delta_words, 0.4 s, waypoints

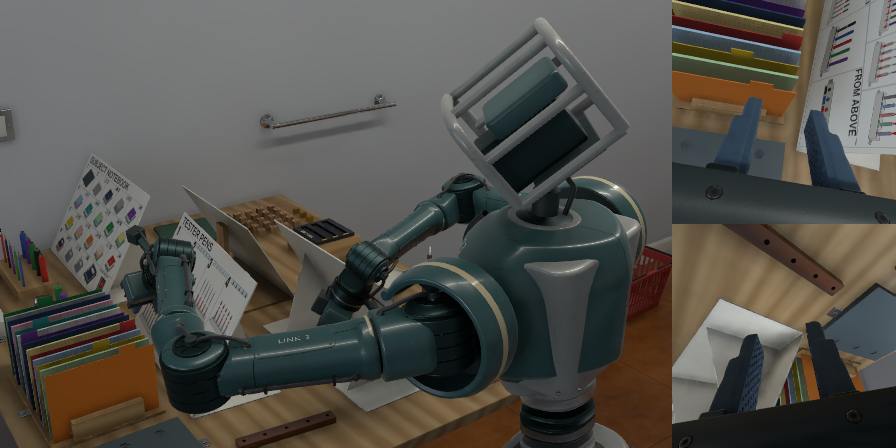R -44 813 1355, -45 89 9, -20 0 -98, 35. L -338 704 1334, -37 70 61, 85 -1 52, 35. Base. Camera 994, 0 38 92, 100 1 0

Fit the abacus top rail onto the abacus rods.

R left 32 down 67 near 8 ccw 23 tipright 17 L right 0 B500500500
